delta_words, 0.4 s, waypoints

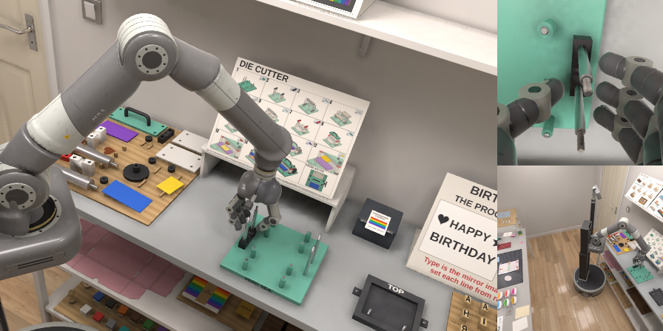R 145 919 950, -3 100 1, -91 -3 41, 31, tips 0 -28 176, 30 26 178, 0 26 178, -30 26 178. Camera 1011, 9 60 79, 99 -15 0

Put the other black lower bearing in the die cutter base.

R left 5 up 65 away 7 cw 3 open 1t500500500i500501500m500500500r500500500
